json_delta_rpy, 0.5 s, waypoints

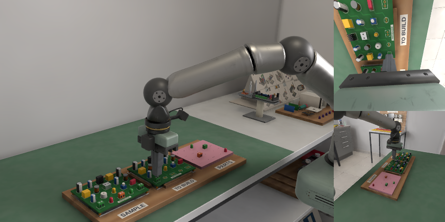R 352 580 917, 0 -1 -100, -100 0 0, 0. Camera -306 1200 1397, 67 -67 -32, -70 -72 3

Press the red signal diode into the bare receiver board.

{"arm": {"position": {"x": -0.3, "y": -16.3, "z": 9.1}, "rotation": {"roll": 0.3, "pitch": 0.0, "yaw": -0.1}}}
